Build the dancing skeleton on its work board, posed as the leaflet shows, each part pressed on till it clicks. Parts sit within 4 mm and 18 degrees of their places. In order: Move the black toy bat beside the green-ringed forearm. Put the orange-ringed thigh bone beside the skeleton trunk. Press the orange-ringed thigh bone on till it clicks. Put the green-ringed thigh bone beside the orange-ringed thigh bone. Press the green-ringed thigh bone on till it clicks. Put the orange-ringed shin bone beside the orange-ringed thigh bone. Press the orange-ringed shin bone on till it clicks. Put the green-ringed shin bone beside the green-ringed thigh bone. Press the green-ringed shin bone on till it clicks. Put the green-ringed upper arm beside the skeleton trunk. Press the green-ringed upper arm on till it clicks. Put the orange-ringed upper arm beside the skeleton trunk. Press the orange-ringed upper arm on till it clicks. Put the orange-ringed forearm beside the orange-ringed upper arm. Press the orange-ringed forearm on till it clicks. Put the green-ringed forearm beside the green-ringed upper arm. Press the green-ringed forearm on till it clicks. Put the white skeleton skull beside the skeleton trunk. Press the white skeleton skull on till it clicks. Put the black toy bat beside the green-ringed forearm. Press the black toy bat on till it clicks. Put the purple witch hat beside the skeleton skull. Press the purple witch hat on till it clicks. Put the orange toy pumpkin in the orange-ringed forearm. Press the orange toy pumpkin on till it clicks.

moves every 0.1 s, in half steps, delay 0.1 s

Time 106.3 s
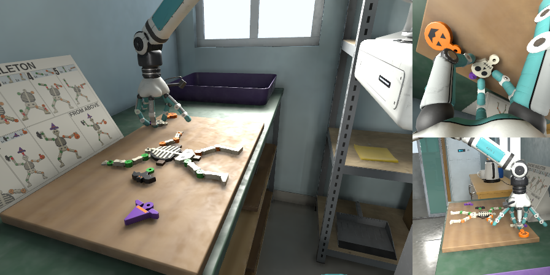C523 R454571458500600500441500419046t500469647i612463629m518525647r482526647l390464632e526457406

Rt500505500m496495500r503495500
Rt500505500m496495500r503496500
Rt500499500m500499499r503496500
Rt500503499m498496498r501498499
Rt500505497i498501502m497495497r502497498l500500499
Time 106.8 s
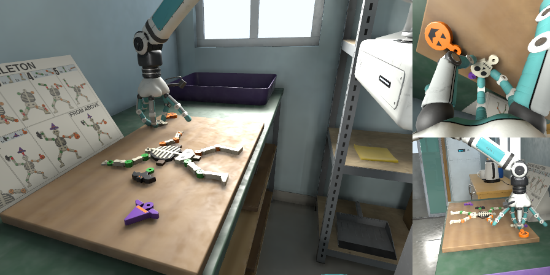C523 R454571458500600500441500419040t500471647i613463629m517523648r484522647l390464632e526456406

R502492499t500506498i496501503r501499499l501500501
R501486498i496502504m497496498r502498499l502501502
R501478498i496501504l501500501
R503474495i497501503
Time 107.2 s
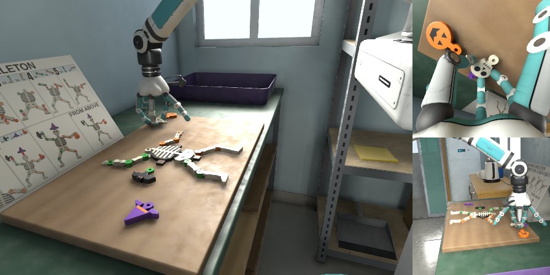C523 R454569458500600500441500419039t500472647i609465632m516522647r484522647l392465634e526455406

R502474483i494502504l501500501
R498478461
R493476425500498500500i495502503
R493478392
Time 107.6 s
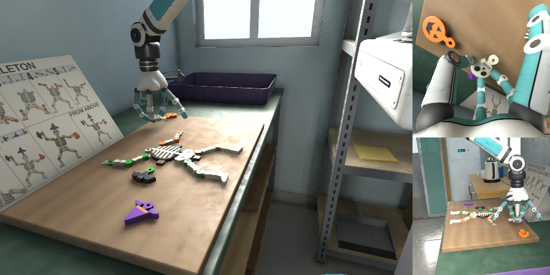C523 R454565452500600500441500419039t500472647i603466636m516522647r484522647l393465634e526450404

R492486380500496500500
R492496380
R492510380499498498500
R491520385498498499500
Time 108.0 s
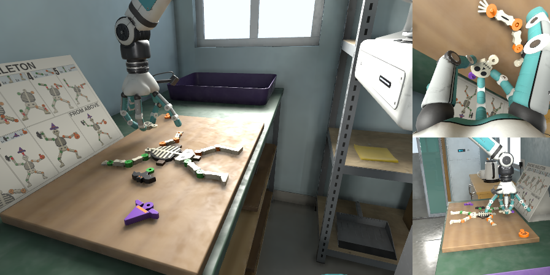C523 R451563425500600501443500418039t500472647i602467637m516522647r484522647l393465634e525439392

R494522415498498501500
R497516449
R500508477
hold
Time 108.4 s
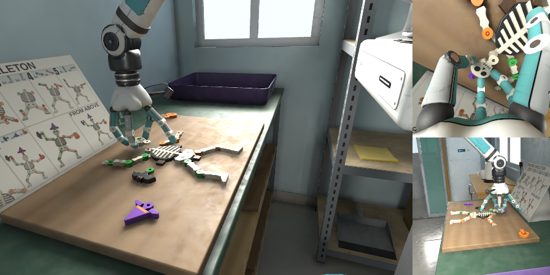C523 R450568409500600500444500417039t500472647i602467637m516522647r484522647l393465634e522438383

hold
hold
hold
R502498501500498500500
R505498503
